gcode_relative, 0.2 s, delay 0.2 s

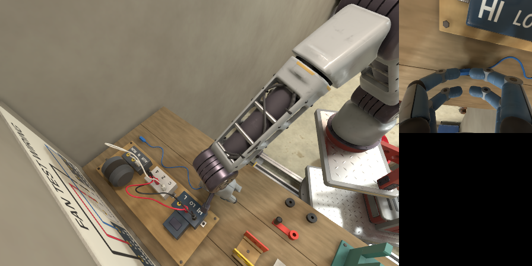R 729 319 26, -5 -20 -98, 97 -25 0, 14, tips 19 -16 131, 18 14 130, -18 14 130, -18 -14 130. Base. Camera 711 554 655, 18 -57 -80, -97 -24 -5

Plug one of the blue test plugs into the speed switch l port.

G91 G1 X6.7 Y-3.7 Z4.2 A3.5 B-1.8 C-3.3 S22.9
